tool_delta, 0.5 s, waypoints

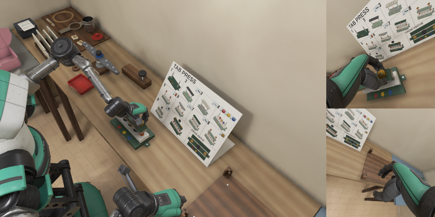R 12 806 278, 1 100 0, 91 0 41, 50, tips 15 14 124, 24 79 126, 7 79 126, -10 40 66, -21 39 59. L -96 924 693, 0 100 0, -63 0 -78, 21, tips 16 -28 124, 24 -64 125, 6 -65 125, -10 -40 62, -21 -39 56. Base. Camera 1064, 0 77 64, 100 0 0

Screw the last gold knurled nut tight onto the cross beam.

R500500500500500500501t500500500i500500500m500500500r500500500l500500500 L499501500500501620485t499483495i498509497m500508497r500499496l500499496 B500500500
